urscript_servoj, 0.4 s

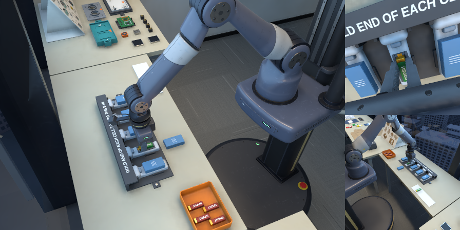R joints 12 58 77 0 45 0, 559 -107 41, -1 0 -100, -20 -98 0, 15. Torso joints 530. Base. Camera 863 532 933, -38 -57 -73, -83 55 0
servoj([0.2110, 1.0130, 1.3399, -0.0006, 0.7928, -0.0056])
rq_move(220)
set_torso([0.530])
set_base([0.000, 0.000, 0.0000])

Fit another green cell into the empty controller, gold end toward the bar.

servoj([0.2122, 1.0152, 1.3384, -0.0010, 0.7933, -0.0066])
rq_move(195)
set_base([0.000, 0.000, 0.0001])
